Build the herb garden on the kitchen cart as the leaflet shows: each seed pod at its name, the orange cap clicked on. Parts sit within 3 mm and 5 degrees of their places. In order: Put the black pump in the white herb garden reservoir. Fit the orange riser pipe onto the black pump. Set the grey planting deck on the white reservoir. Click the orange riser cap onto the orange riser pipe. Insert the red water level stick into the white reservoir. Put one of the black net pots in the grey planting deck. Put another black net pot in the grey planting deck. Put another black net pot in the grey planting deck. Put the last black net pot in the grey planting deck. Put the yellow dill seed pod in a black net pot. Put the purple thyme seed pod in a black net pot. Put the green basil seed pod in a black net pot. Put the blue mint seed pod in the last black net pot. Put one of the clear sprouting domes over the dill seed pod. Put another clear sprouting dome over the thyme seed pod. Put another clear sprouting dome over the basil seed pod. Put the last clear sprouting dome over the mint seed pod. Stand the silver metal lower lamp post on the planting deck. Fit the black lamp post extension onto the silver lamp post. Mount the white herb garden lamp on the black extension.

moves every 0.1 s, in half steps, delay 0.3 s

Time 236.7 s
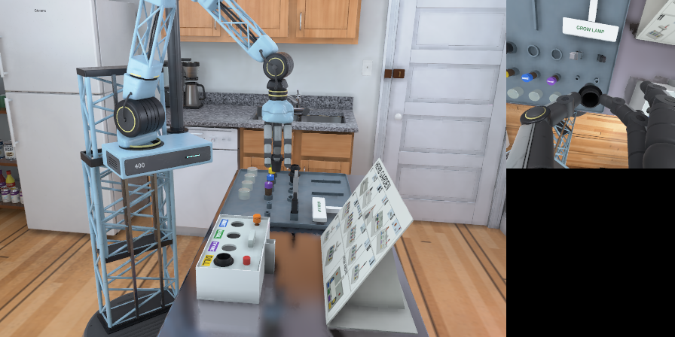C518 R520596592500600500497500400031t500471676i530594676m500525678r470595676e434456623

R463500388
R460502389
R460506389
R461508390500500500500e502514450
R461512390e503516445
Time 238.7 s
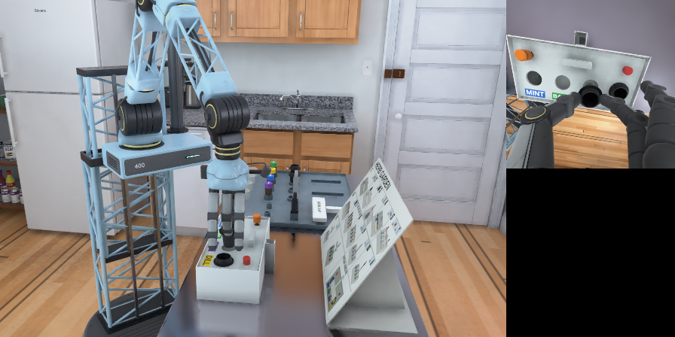C518 R487615501500600503498503400031t500471676i530595676m500525678r470595676e437475576

R500510500499500502500
R500524500
R500538500
R500546500
R500542500t500508498m500489497
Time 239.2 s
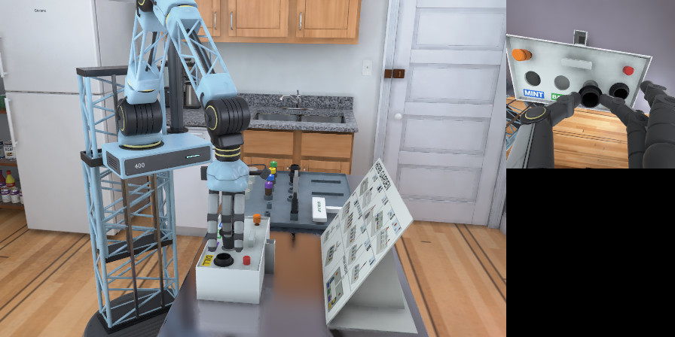C518 R487617501499600503498503400031t500471676i530595676m500525678r470595676e438475576

R500528500t500503499m500496499
R499514502t500499500m500501500
R499504502
Rt500499500
Rt500499500m500501500
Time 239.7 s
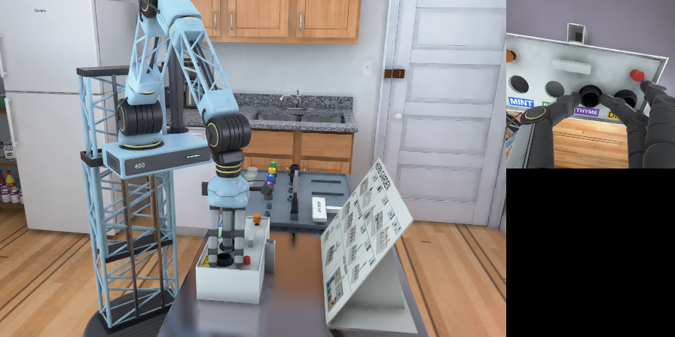C518 R487626501499600503498503400032t500471676i530595676m500526678r470595676e441479571

Rt500497500m500503500
Rt500493500i500510495m500508500r500510495
Rt500493500i500517491m500509500r500519489
Rt500496500i500522488m500509500r500520488
R500498500t500499500i500519487r500519487
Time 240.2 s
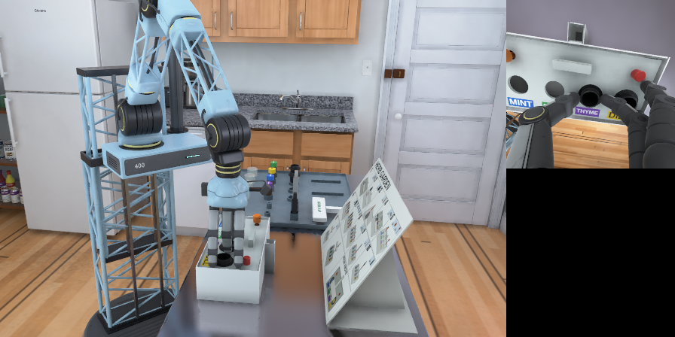C518 R487626501499600503498503400037t500468676i530595676m500528678r470595676e441479571

R502478504i500513490m500504500r500513491
R505452511t500498500i500508493r500509493
R512432534498498499500i500505496m500499500
R521428560500496500500
R530436581500496500500r500501499
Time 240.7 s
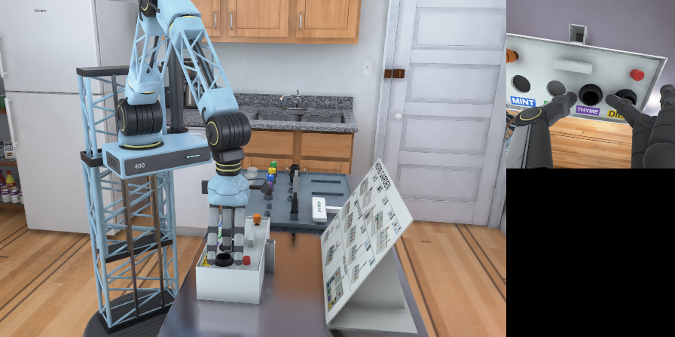C518 R487624501499600503498503400051t500463676i530621660m500538678r470622660e440478572

R532450592499496502500
R532462598499496502500
R533468601500496500500
R535474602502494501500
R536478603502494501500
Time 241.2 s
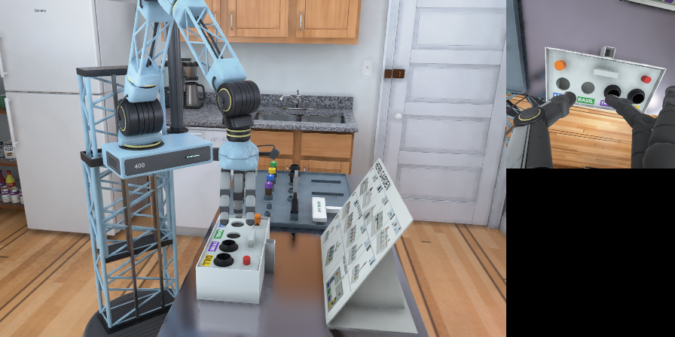C518 R494608519499600501501501400052t500462676i530624657m500537678r470624657e437468588

R538482604500496500500
R535484605500496500500
R535488605500496500500
R536492603500496500500
R535494605500496500500
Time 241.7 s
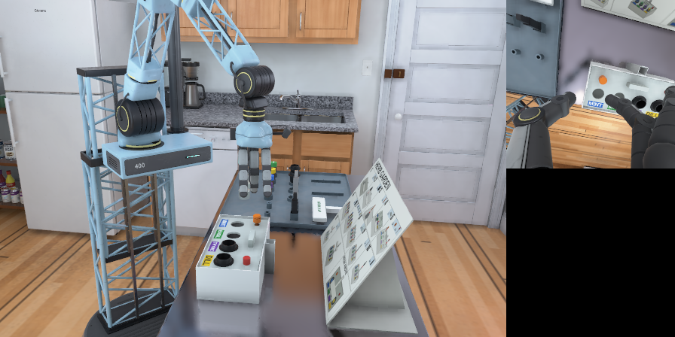C518 R503602546499600500505500400052t500462676i530624657m500537678r470624657e435461604

R535494605500496500500
R535498608500494500500
R535500608
R534502606503496500500
R534502606503496500500
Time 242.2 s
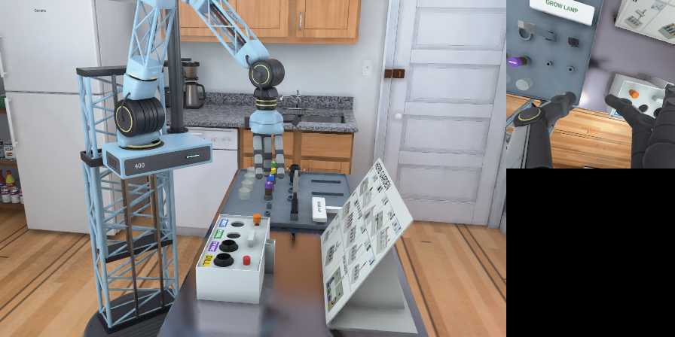C518 R512600573499600498508498400052t500462676i530624657m500537678r470624657e433457616

R534506606500494500500
R534508606
R534510606500496500500
R535512605501496498500e525506510
R534516606501494498500
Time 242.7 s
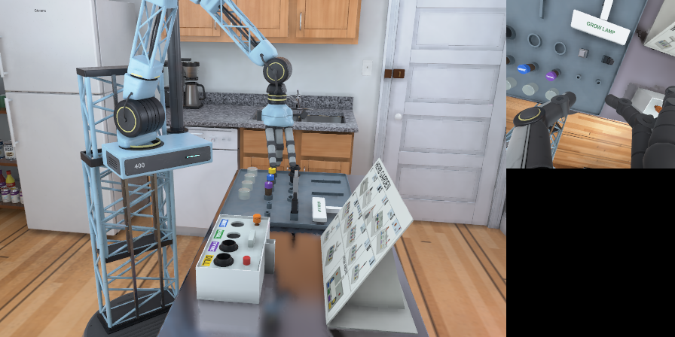C518 R522601601499600498513498401052t500462676i530624657m500537678r470624657e435457623

R532518605
R534520606500496500500
R535524605500496500500
R535528602501494498500
R533532601501494498500
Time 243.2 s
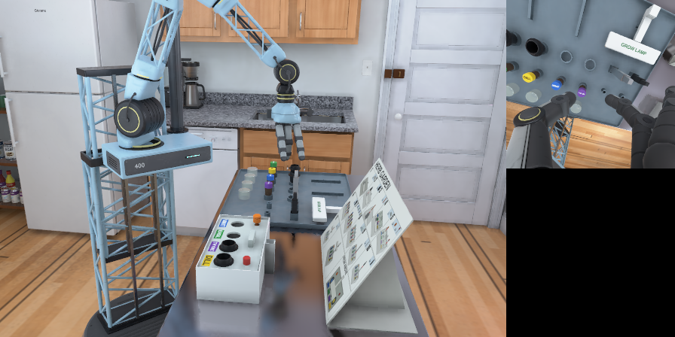C518 R530605629499600497516497401052t500462676i530624657m500537678r470624657e443458628

R530538598
R529546596500496500500
R528556587
R523566576501496498500
R517566552501496498500
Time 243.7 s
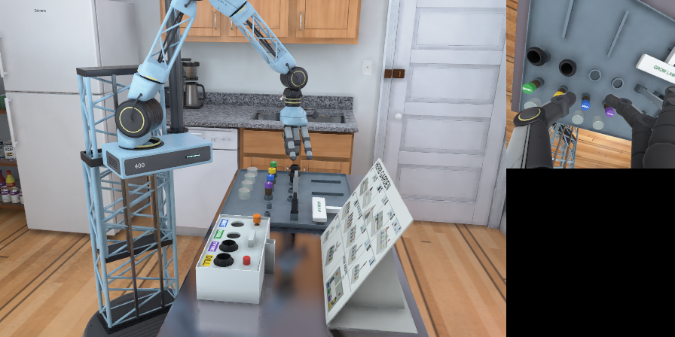C518 R539613655499600496520496402052t500462676i530624657m500537678r470624657e456464634

R508556526
R501532508
hold
hold
hold
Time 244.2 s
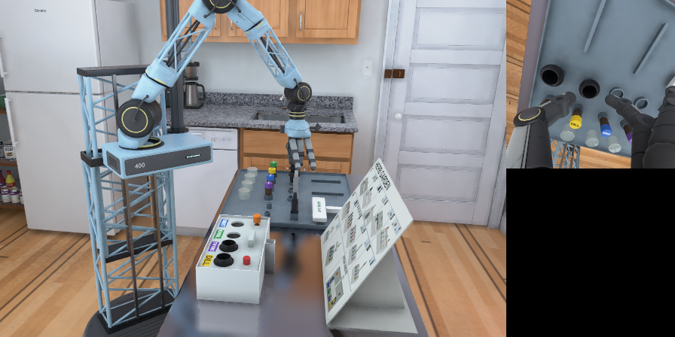C518 R544629669499600496523496403052t500461676i530624657m500537678r470624657e472473641

R501500498
hold
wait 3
R501508498t500502500m500497500
R501518498t500503499i500499501m500496499r500499501
R500526500t500501500i500500499m500499500r500501500
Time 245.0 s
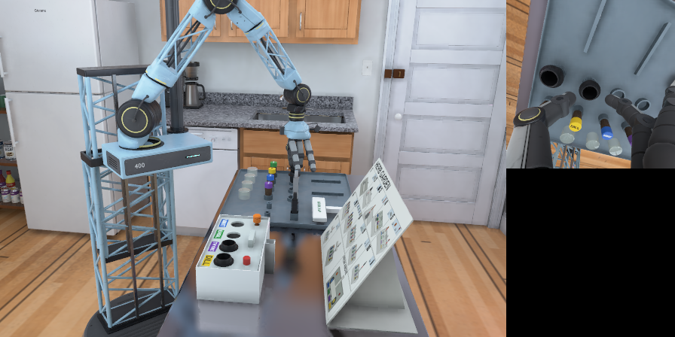C518 R544629669500600496523497403052t500461676i530624657m500537678r470624657e473473642

R499524502498498499500t500502500i500500499m500498500
R499520502t500505499i500497502m500494499r500497503
R498514499t500501500i500501499m500499500r500499501
R500508497t500504499i500500501m500494499r500499501
R500504497t500501501i500502499m500500501r500502498
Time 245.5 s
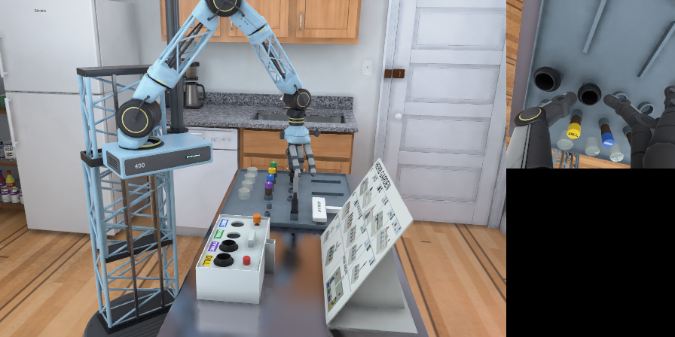C518 R544634669500600496524496403047t500463676i530623657m500534678r470625657e476476642

R500502500t500504501m500497501
Rt500504501m500497501
Rt500501500m500496500
Rt500499500m500495500
Rt500503499m500496499r500502498
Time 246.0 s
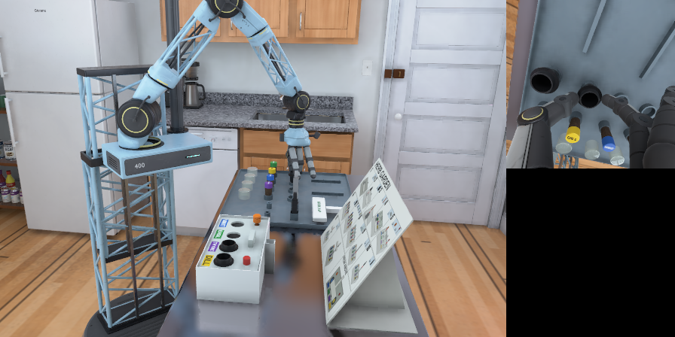C518 R544636669500600496524496403039t500467676i530624658m500529678r470623659e477477643

Rt500506498i500499501m500494498r500499501
Ri500497503r500497502
Rt500506499i500495504m500494498r500496503
R497500500i500495504m500493498r500496503
Rt500506499i500495504m500492498r500493506
Rt500506499i500493505m500490497r500492506
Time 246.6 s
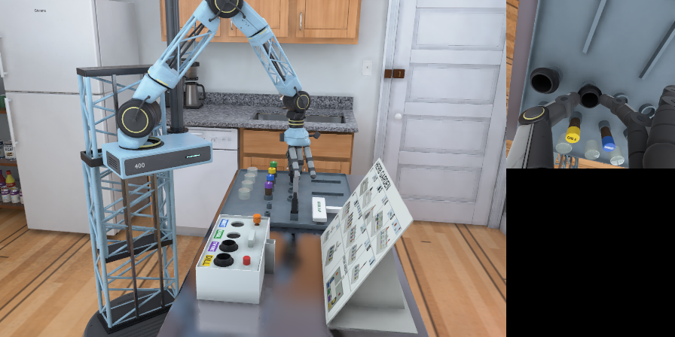C518 R544636669500600496524496403032t500470675i530622659m500525677r470621661e477477643

Rt500507498i500493505m500489497r500492506
Rt500508498i500493505m500487496r500496503
Rt500509498i500492505m500486496r500495503
R500486500
R498460499i500494503
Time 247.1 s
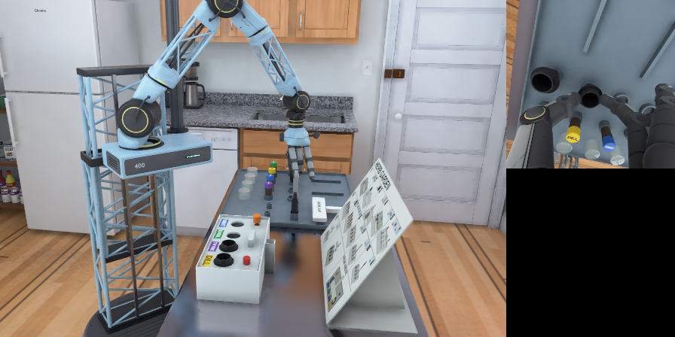C518 R544636669500600496524496403031t500471675i530613667m500525677r470611668e477476643

R492434484i500494503r500495503
R482418460502500501500t500509497i500494503r500494503
R476420435i500494503
R470430419i500494503r500496502e428460453
R466444408502500501500i500495502r500496502
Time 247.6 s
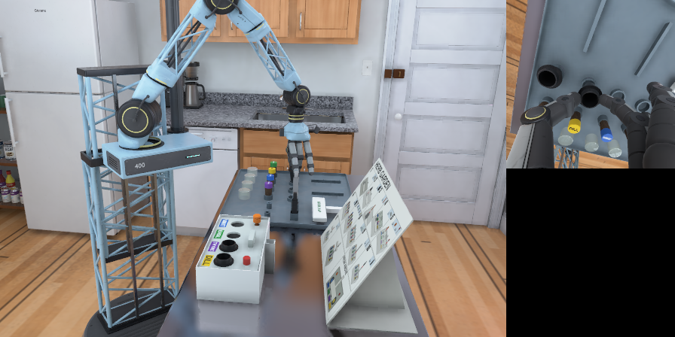C518 R544629668500600496524496403030t500471676i530603672m500525677r470606671e472473642

R463454401
R464462397502500501500
R462466396r500498501
R461472395
R461476395502500501500
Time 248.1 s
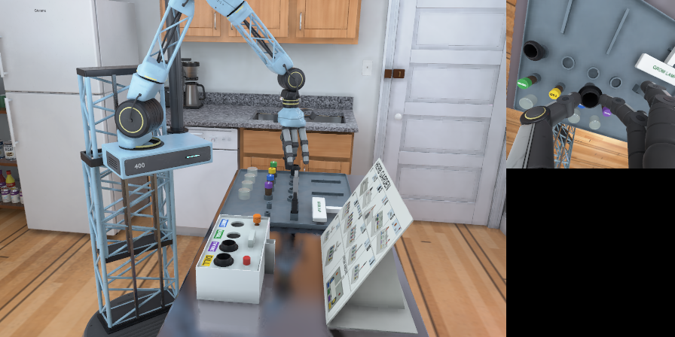C518 R536612647501600497524497403030t500471675i530595676m500525678r470598675e453462631

R463480394
R462482393
R462484393
R461486395500500503500
R460490392
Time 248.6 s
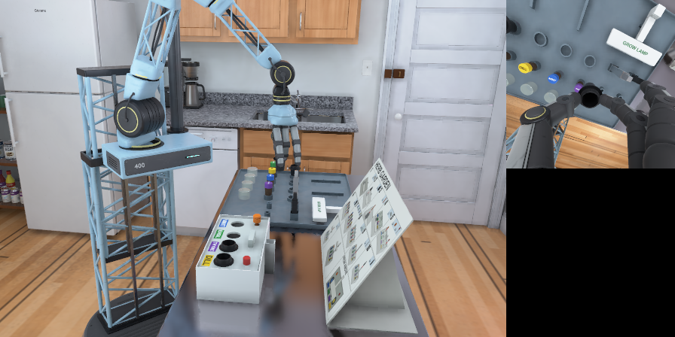C518 R526604620500600499524499403030t500471675i530594676m500525678r470597676e439458625

R461492390
R463492391
R463494391500502500500
R463498391
R461500390
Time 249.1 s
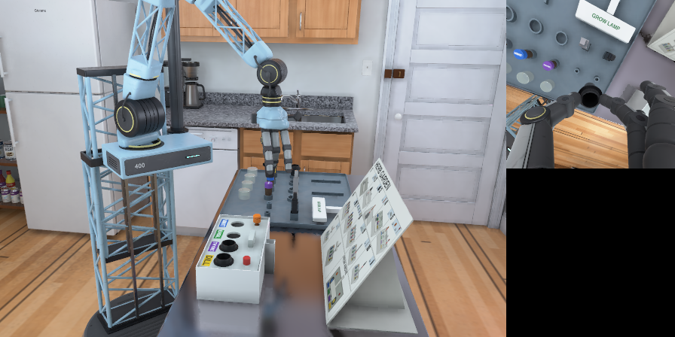C518 R515601592499600500524500403030t500471675i530594676m500525678r470597676e432456620

R461502390
R461504390499500502500
R463508391
R463510391500500500500
R462516393
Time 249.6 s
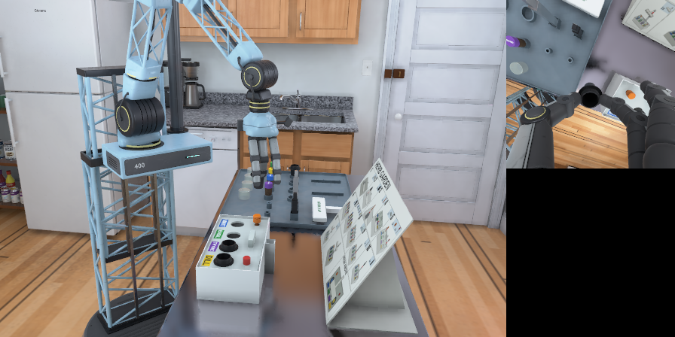C518 R505601564500600501523501403030t500471675i530594676m500525678r470597676e431458612

R462520393500500500500
R463528394
R464538400
R472546420499500502500
R482548447
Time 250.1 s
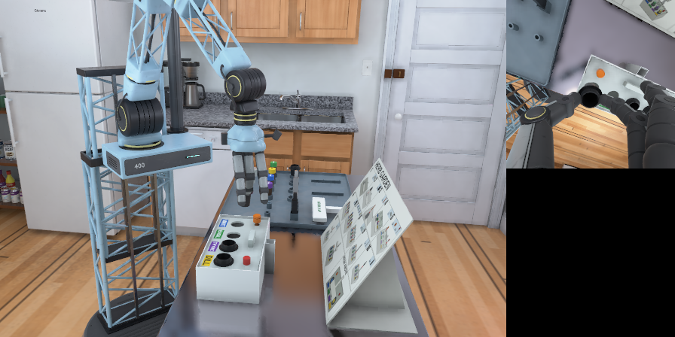C518 R495604536499600502524503403030t500471675i530594676m500525678r470597676e432462599

R492536474
R496518492
hold
R500498503500500500500
hold
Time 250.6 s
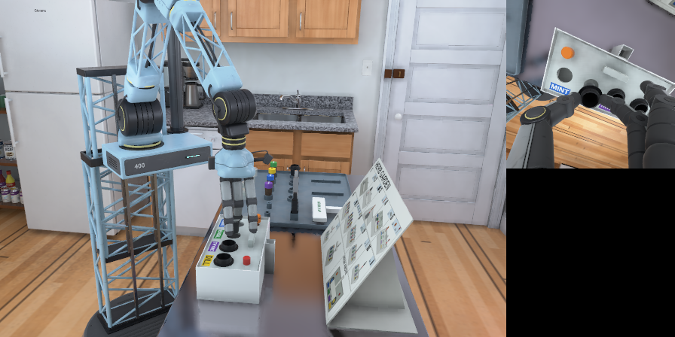C518 R489615518498600503524503403030t500471675i530595676m500525678r470597676e436469585

hold
R500504500
R502512501
R502526501
R502538501
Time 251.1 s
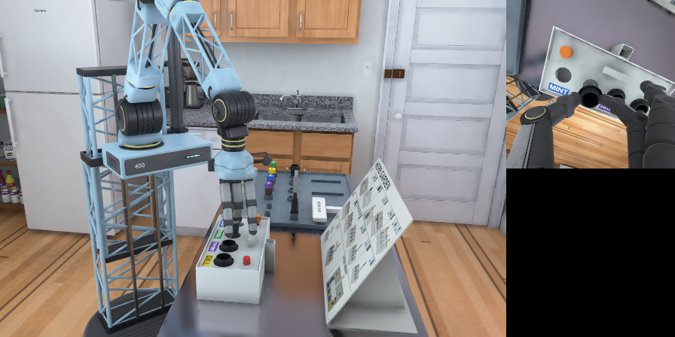C518 R489615518498600503524503403030t500471675i530595676m500525678r470597676e436469585

R500544500
R500542500t500507498m500489497r500499500e508516476
R500528500t500502499m500496499
R500514500t500499500m500501500r500501500
R498504499r500501500
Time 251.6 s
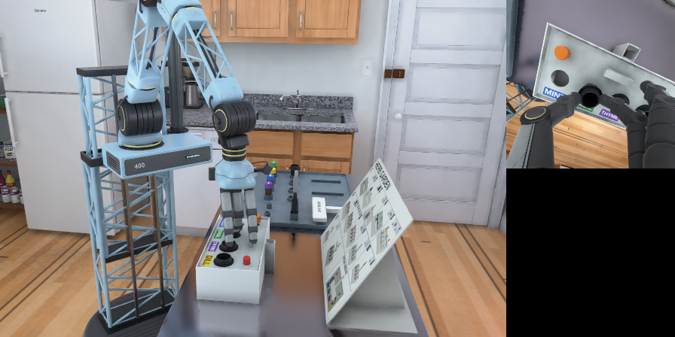C518 R489622518498600503524503403030t500471675i530595676m500525678r470597676e438472581

Rt500499500m500501500
Rt500499500m500501500
Rt500497500m500503500
Rt500493500i500510495m500508500r500509495
Rt500494500i500519489m500509500r500516491
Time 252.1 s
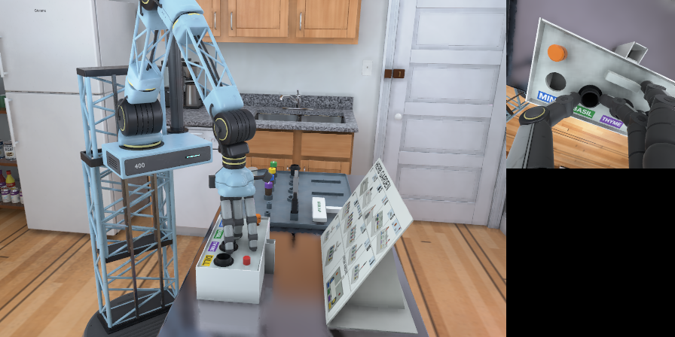C518 R489626518498600503524503403033t500470676i530595676m500526678r470597676e439474579

Rt500497500i500520488m500509500r500520487
Rt500499500i500519487m500507500r500518487
R500482500i500513490m500503500r500514489
R502460501t500497500i500508494m500503500r500510492
R507448515500498500500i500505496m500500501
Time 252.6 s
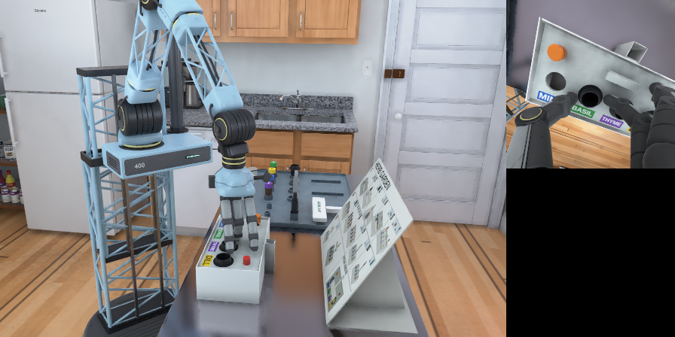C518 R489626518498600503524503403047t500464676i530610668m500534678r470610669e439474579

R512454534500496500500i500503498m500499500
R523462564500492500500t500499500
R530466588500490500500
R535472605500486500500m500499500
R535478608500486500500
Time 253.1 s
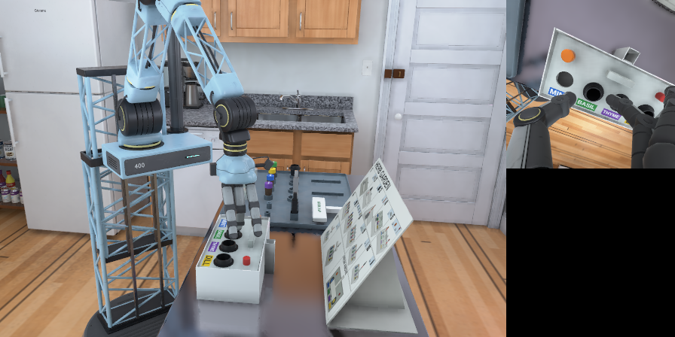C518 R490618521499600502525503403053t500462676i530624657m500538678r470625657e436469584

R535482608500486500500
R535482608500486500500
R537484609500486500500
R537488609500486500500
R537490609500486500500
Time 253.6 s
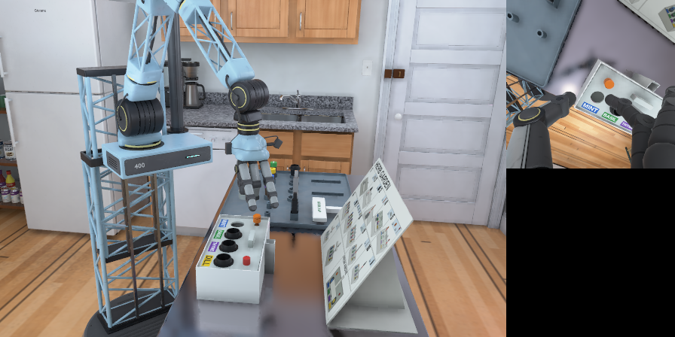C518 R499611547499600501536501407052t500462676i530625657m500537678r470625657e435462600

R535490608500486500500
R535492608501486498500
R535494608501486498500
R534496609500486500500
R536494610500486500500
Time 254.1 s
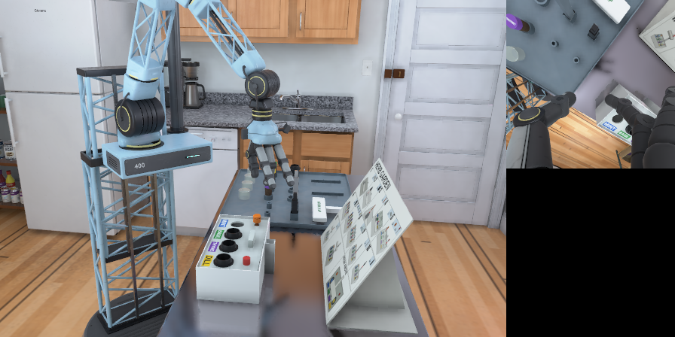C518 R509607575499600499547500412052t500462676i530625657m500537678r470625657e434458613

R535496612501486498500
R534498609501486498500
R534500609501486498500
R536502610500486500500
R534504609500486500500
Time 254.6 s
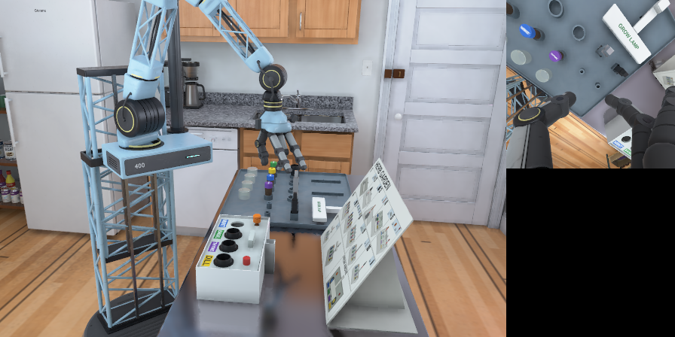C518 R518606603500600498558499419052t500462676i530625657m500537678r470625657e436457621

R534504609501486498500
R534506609501486498500
R533508611501488498500
R534512609501488498500
R534516609501486498500
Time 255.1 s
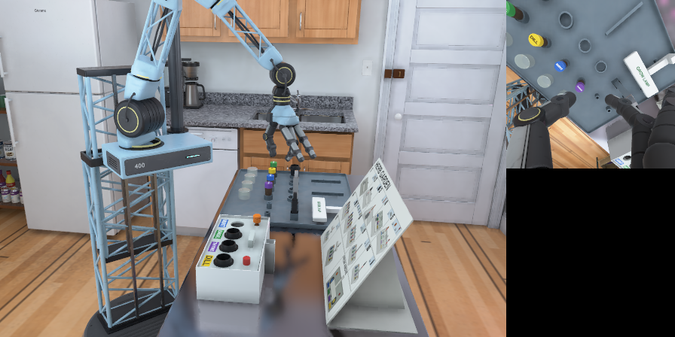C518 R528607631500600498568498426052t500462676i530625657m500537678r470625657e443459627

R534518609501484498500
R533522608501486498500e558526522
R532528605501486498500
R532534602501486498500
R531548597501486498500
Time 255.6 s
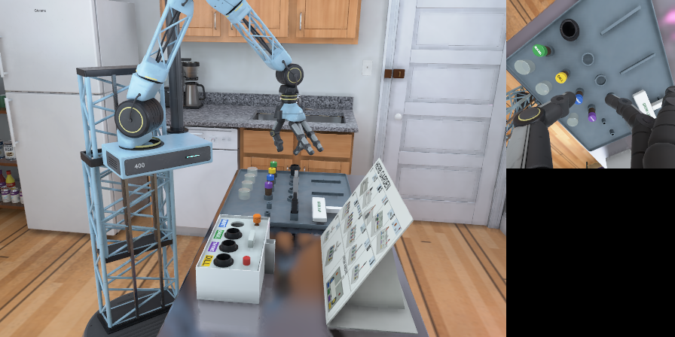C518 R537610660501600497576498435052t500462676i530625657m500537678r470625657e455463633

R526560586501488498500
R518564560501490498500
R510556534501494498500
R502536511
R500514500
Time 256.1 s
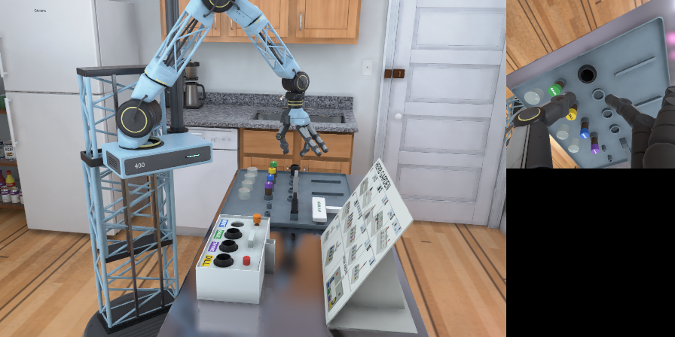C518 R545621686501600498584497445052t500462676i530625657m500536678r470625657e472473642

hold
hold
hold
hold
hold
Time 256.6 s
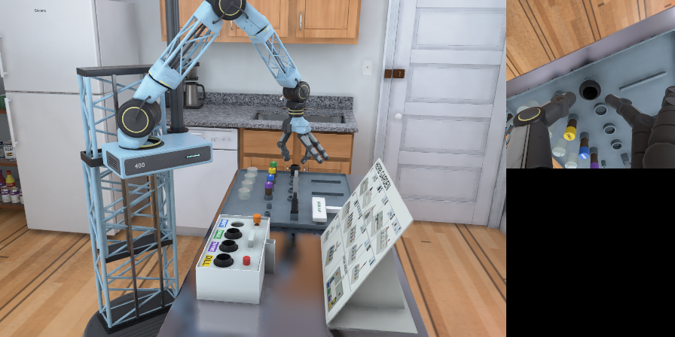C518 R547629690502600498585497447052t500462676i530625657m500536678r470625657e478477645

R501498498
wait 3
R499510502498498499500t500502500m500498500
R499518502m500496500r500499500
R499524502t500501500m500499500r500500499
R500524500t500502500m500498500r500500499
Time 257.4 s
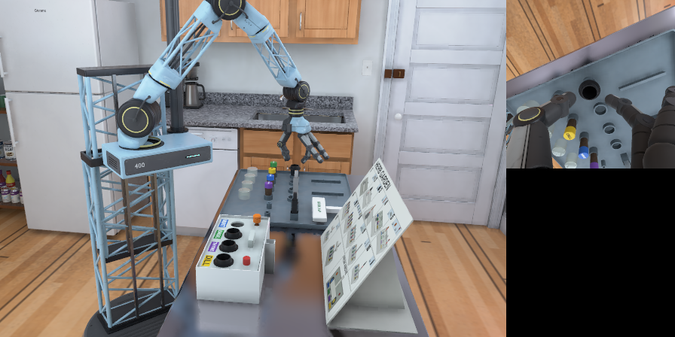C518 R547629690502600498585497447052t500462676i530625657m500536678r470625657e478477645

R500520497t500501500m500500501
R498514499m500499500
R498508499t500504500m500496500
R500504500t500508500m500495500
R500502500t500510500m500495500
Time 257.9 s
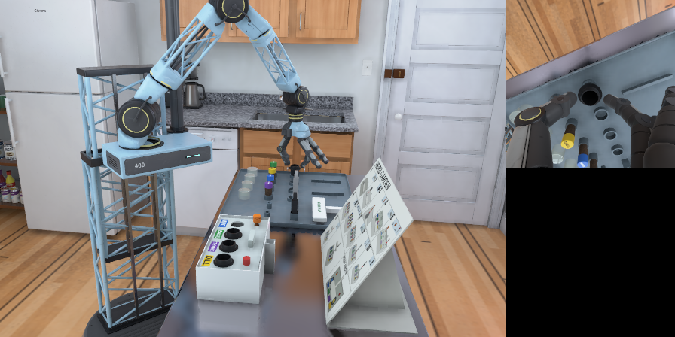C518 R547634690503600497585497448047t500463676i530625657m500534678r470620661e481480647

Rt500505500m500495500
Rt500499500m500495500
Rm500499500
Rt500504499i500499501m500495498r500505496
Rt500507498i500497503m500494498r500502498
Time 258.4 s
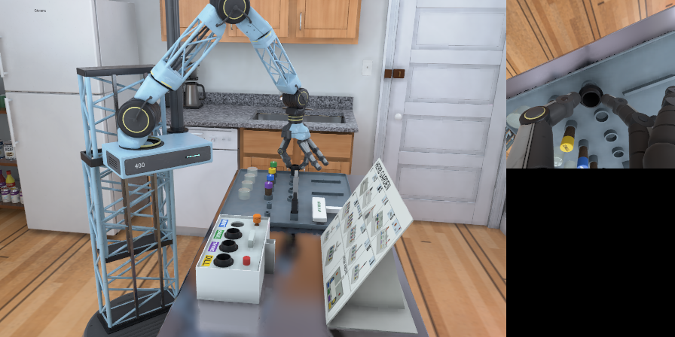C518 R547636690503600497585496448036t500470676i530625657m500529678r470619662e481480647

Ri500495504r500499500
Rt500507499i500494505m500494499r500498502
R498486499i500494505m500492498r500498501
R497460498t500507498i500492506m500491497r500499501
R493434482t500508498i500492506m500488497r500498501
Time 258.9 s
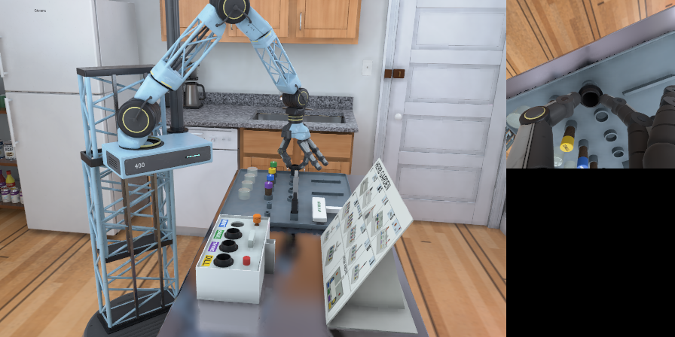C518 R547636690503600497585496448033t500471675i530622660m500527678r470618663e481480647

R483420458502500501500m500487496r500499501
R475422432t500509498i500493504m500486496r500498501
R469434413t500510497i500494504m500485495r500495504
R466450404500500503500i500493504
R463460398i500493504r500494504
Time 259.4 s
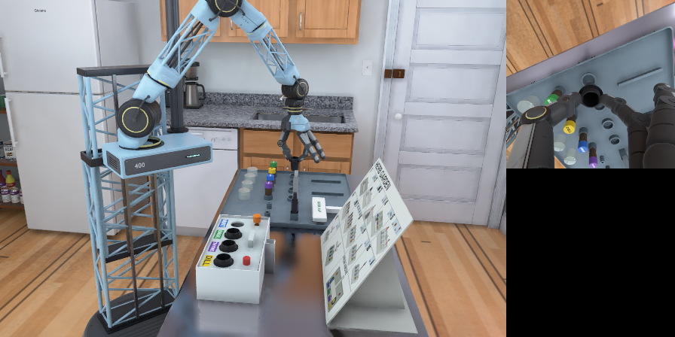C518 R545624687503600498585496448031t500472676i530612667m500527678r470613667e473474643

R463468394r500497502e439472455
R461474395500500503500i500495503
R462478393i500496502r500499500
R462482393
R462484393
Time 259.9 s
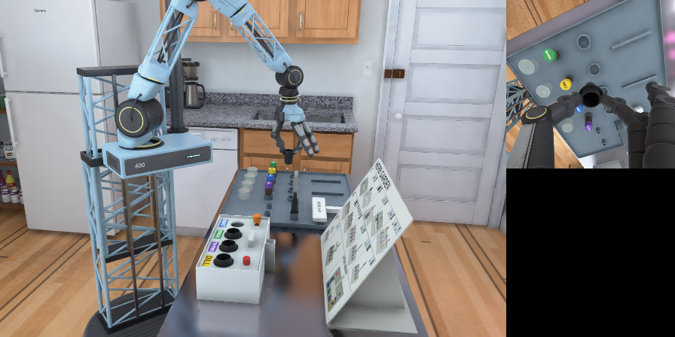C518 R536611662502600499585497448031t500473676i530602673m500527678r470606671e455463632

R462486393500500503500i500498501r500496502
R463488391i500498501r500494503
R463492391
R463494391r500495502
R461496390i500499500r500496502
